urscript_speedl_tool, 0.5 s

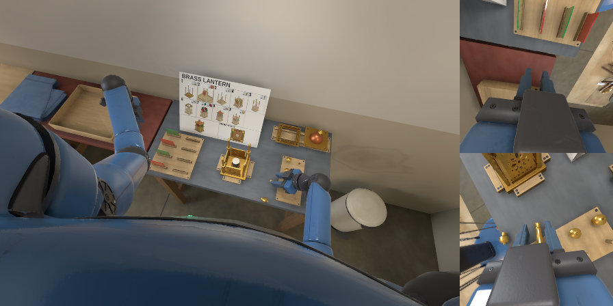R 208 878 306, -48 81 35, 59 0 81, 34. L -404 763 530, 0 100 0, -26 0 -97, 22. Base. Camera 940, 0 89 45, 100 0 0

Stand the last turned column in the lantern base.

speedl(in_tool([-0.038, -0.002, 0.054, 0.00, -0.02, -0.02]), a=5) # right
rq_move(163) # right
speedl(in_tool([0.000, 0.000, 0.000, 0.00, 0.00, 0.00]), a=5) # left
rq_move(196) # left
set_base([0.000, 0.000, 0.000])
